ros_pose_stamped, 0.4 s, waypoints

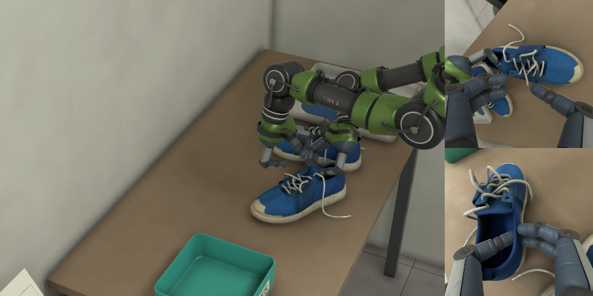R 485 16 55, 37 55 -75, 83 -56 0, 1, tips 0 -10 128, 12 7 129, -12 9 130. L 518 93 138, -28 -31 -91, 54 73 -42, 34, tips 0 26 129, 12 -25 131, -12 -25 131. Base. Camera 23 1438 1213, 37 -72 -59, -89 -45 -1
right_pose: {position: {x: 0.4853, y: 0.0160, z: 0.0554}, orientation: {x: -0.825, y: -0.439, z: -0.314, w: 0.170}}
right_gripper: {position: 0.0008}
right_thumb: {thumb_x: 0.0000, thumb_y: -0.0100, thumb_z: 0.1284}
right_index: {index_x: 0.0115, index_y: 0.0066, index_z: 0.1286}
right_middle: {middle_x: -0.0115, middle_y: 0.0092, middle_z: 0.1302}
left_pose: {position: {x: 0.5181, y: 0.0932, z: 0.1384}, orientation: {x: -0.309, y: -0.927, z: 0.197, w: 0.083}}
left_gripper: {position: 0.0336}
left_thumb: {thumb_x: 0.0000, thumb_y: 0.0258, thumb_z: 0.1293}
left_index: {index_x: 0.0115, index_y: -0.0248, index_z: 0.1306}
left_middle: {middle_x: -0.0115, middle_y: -0.0250, middle_z: 0.1308}
base: {forward: 0.0000, left: 0.0000, turn_left: 0.000}

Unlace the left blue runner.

right_pose: {position: {x: 0.4825, y: 0.0165, z: 0.0486}, orientation: {x: -0.824, y: -0.439, z: -0.316, w: 0.168}}
right_gripper: {position: 0.0006}
right_thumb: {thumb_x: 0.0000, thumb_y: 0.0052, thumb_z: 0.1177}
right_index: {index_x: 0.0115, index_y: -0.0044, index_z: 0.1226}
right_middle: {middle_x: -0.0115, middle_y: -0.0038, middle_z: 0.1230}
left_pose: {position: {x: 0.5063, y: 0.0970, z: 0.1256}, orientation: {x: -0.407, y: -0.879, z: 0.181, w: 0.168}}
left_gripper: {position: 0.0201}
left_thumb: {thumb_x: 0.0000, thumb_y: 0.0177, thumb_z: 0.1293}
left_index: {index_x: 0.0115, index_y: -0.0169, index_z: 0.1306}
left_middle: {middle_x: -0.0115, middle_y: -0.0170, middle_z: 0.1308}
base: {forward: 0.0001, left: 0.0001, turn_left: 0.000}
